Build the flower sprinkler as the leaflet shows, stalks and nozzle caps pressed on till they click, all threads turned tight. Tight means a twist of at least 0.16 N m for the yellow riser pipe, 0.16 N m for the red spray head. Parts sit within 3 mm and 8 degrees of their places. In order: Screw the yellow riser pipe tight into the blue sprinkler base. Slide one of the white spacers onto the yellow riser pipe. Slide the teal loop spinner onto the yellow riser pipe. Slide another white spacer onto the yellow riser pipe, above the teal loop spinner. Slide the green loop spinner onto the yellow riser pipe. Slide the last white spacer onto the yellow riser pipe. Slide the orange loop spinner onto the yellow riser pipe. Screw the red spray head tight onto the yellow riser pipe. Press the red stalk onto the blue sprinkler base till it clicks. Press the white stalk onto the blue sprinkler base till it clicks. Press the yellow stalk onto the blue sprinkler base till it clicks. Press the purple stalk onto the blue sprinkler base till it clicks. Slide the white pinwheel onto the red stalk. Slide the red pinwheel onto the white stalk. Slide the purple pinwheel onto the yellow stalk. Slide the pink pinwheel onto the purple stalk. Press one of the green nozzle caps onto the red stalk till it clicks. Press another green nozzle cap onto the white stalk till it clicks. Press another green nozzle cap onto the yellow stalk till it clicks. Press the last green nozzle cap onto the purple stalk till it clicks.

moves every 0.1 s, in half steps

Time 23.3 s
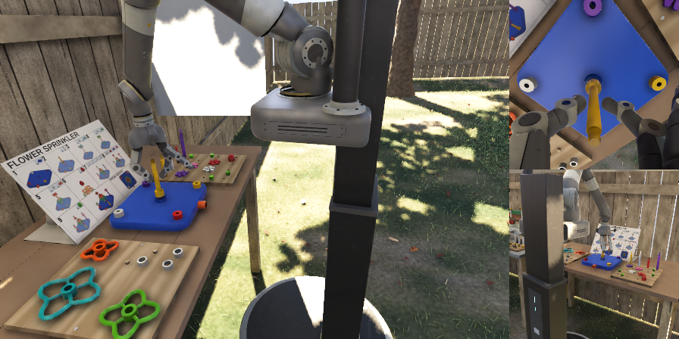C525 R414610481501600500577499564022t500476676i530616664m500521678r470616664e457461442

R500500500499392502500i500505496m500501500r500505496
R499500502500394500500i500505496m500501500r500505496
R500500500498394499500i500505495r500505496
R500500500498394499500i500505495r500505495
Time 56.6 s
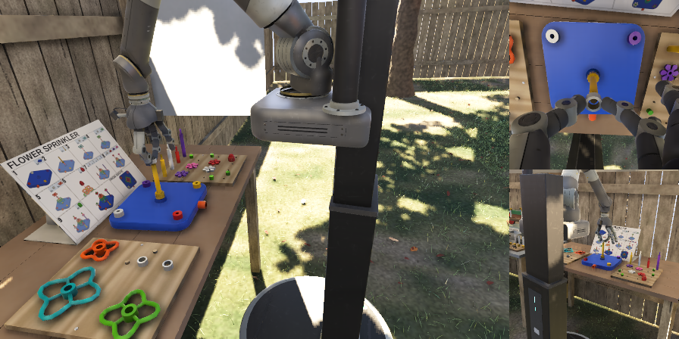C525 R414593481499600502518499598020t500476675i530594676m500520678r470595676e467448444

R502524501
R501542498
R500562500
R499570502
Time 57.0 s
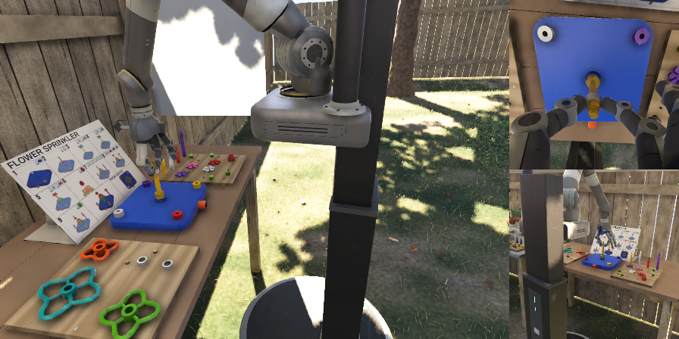C525 R414605481499600501518499598020t500476675i530594676m500520678r470595676e462454446

R500568500
R500568500
R500564500
R500546500
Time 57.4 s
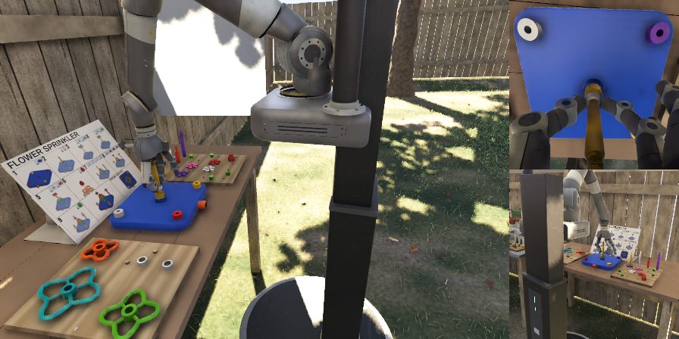C525 R414619481500600502518499598020t500476675i530594676m500520678r470595676e454464449

R500522500
R502508499
hold
hold
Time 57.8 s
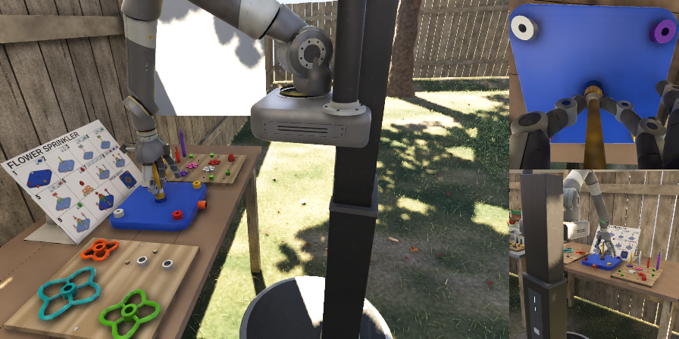C525 R414621481499600502518499598020t500476675i530594676m500520678r470595676e452466450

hold
Rt500506498m500491497
R500500500t500499500m500499500
Rt500498500m500501500
Rt500497500m500502500
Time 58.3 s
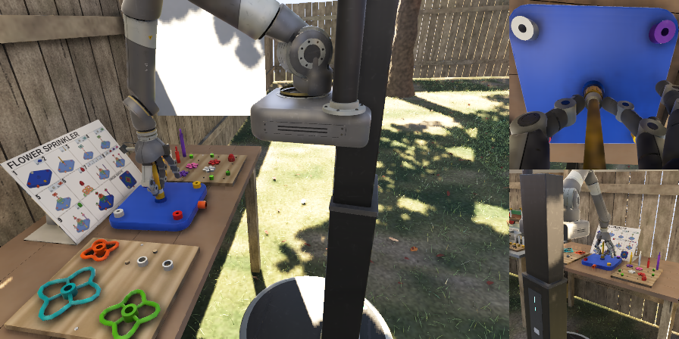C525 R414621481499600501518499598023t500475676i530594676m500521678r470595676e452466450

R500486500t500497500m500503500
R500466500t500492500i500509496m500509500r500508496
R500434500t500489500i500519490m500513500r500516491
R500406500i500518490r500517490
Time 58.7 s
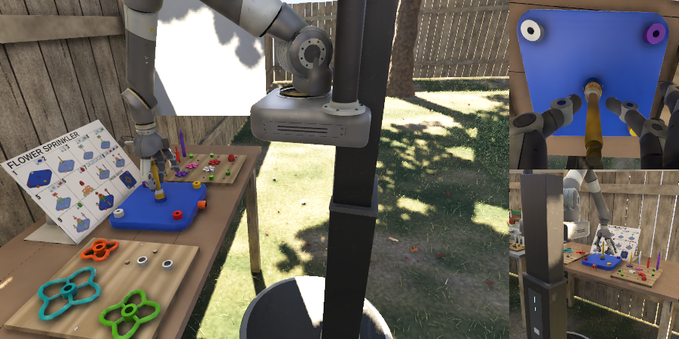C525 R414613481499600501518499598038t500468676i530603672m500529678r470602672e456460448

R500392500t500494500i500516490r500516490
R501394498i500512491m500503500r500512492
R499416489i500510492r500510492
R492442475r500507494
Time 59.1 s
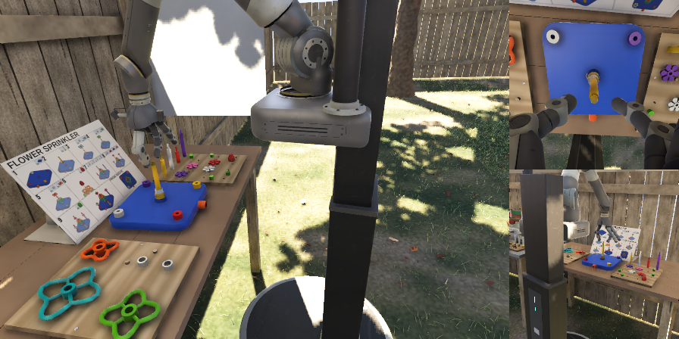C525 R414591480498600501518499598050t500462676i530621660m500536678r470620661e469447444

R481462441i500504497r500505496e522492456
R472474407
R467486385501500498500
R464494376
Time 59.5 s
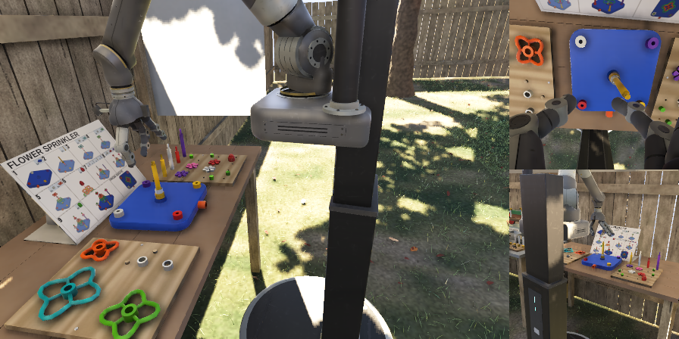C525 R408585462499600502518499598051t500462676i530625657m500536678r470625657e473446433

R462502375
R462508375498500499500
R462516373
R462522373
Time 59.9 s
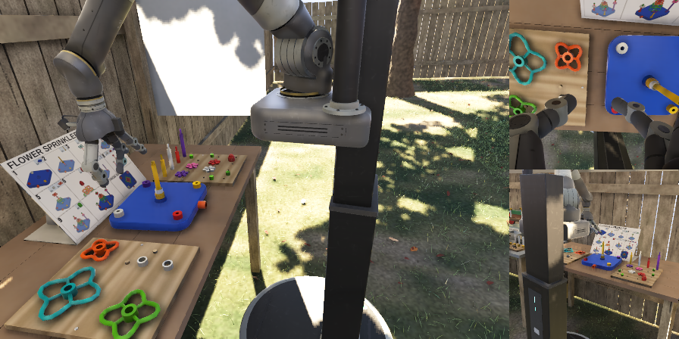C525 R401586437500600501518499598051t500462676i530625657m500536678r470625657e474453419

R464530376
R465536380
R464546382
R467558387
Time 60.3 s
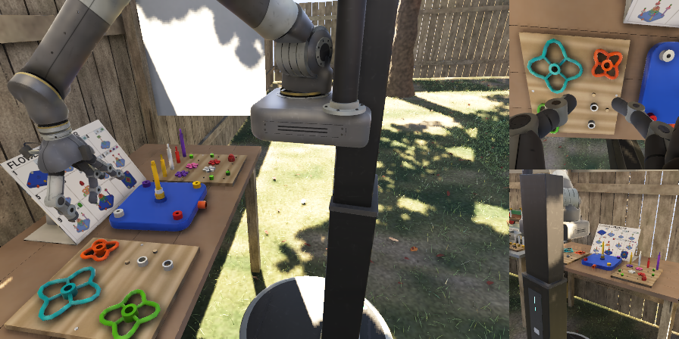C525 R391595406500600502518498598051t500462676i530625657m500536678r470625657e470466407

R470574398498498501500
R473586411
R478594436498500501500
R486592459
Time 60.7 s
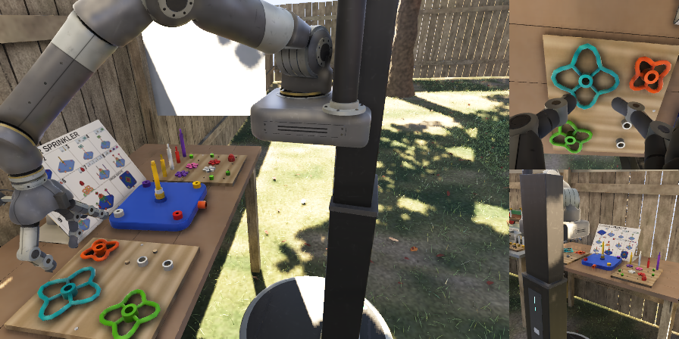C525 R386613386501600501517499598051t500462676i530625657m500536678r470625657e465487399

R492570483
R497544497
R499520502
hold
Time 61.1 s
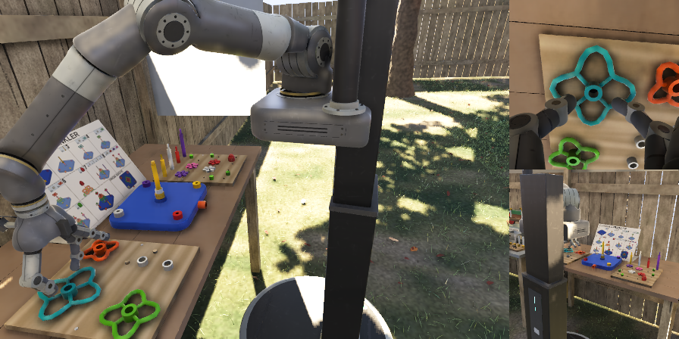C525 R385624384500600501518499598051t500462676i530625657m500536678r470625657e462495398

hold
hold
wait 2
R499500502
hold
